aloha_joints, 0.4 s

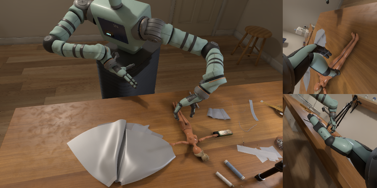R joints 90 16 -75 110 -155 53 -144, 342 236 34, -9 37 -93, 25 91 34, 81, tips 101 26 37, 22 121 82, 4 129 86. L joints -29 65 54 104 128 -80 -45, 364 564 38, 18 18 -97, -69 72 0, 53, tips 13 -6 104, 18 -72 106, 3 -72 105. Torso joints 97. Camera 908 651 640, -63 -36 -69, -55 84 6
[-0.504, 1.135, 0.934, 1.813, 2.241, -1.404, -0.778, 0.65, 0.013, -0.006, 0.104, 0.018, -0.072, 0.106, 0.003, -0.072, 0.105, 1.578, 0.275, -1.302, 1.918, -2.709, 0.924, -2.507, 1.00, 0.101, 0.026, 0.037, 0.022, 0.121, 0.082, 0.004, 0.129, 0.086, 0.097]

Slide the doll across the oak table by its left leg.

[-0.472, 1.109, 0.874, 1.804, 2.199, -1.375, -0.813, 0.65, 0.012, -0.006, 0.105, 0.018, -0.072, 0.106, 0.003, -0.072, 0.105, 1.578, 0.275, -1.302, 1.918, -2.709, 0.924, -2.507, 1.00, 0.101, 0.026, 0.037, 0.022, 0.122, 0.080, 0.004, 0.129, 0.086, 0.097]
